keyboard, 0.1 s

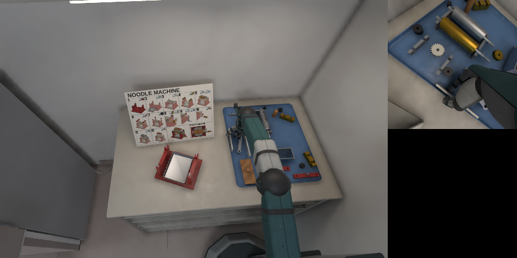R 201 986 575, -60 80 5, 80 60 5, 7, tips 15 31 124, 15 63 125, 7 44 74. Base. Camera 1012, 0 85 53, 100 0 0

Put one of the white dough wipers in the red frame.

> d3 x6 thumb 0 3 0 index 0 -2 0
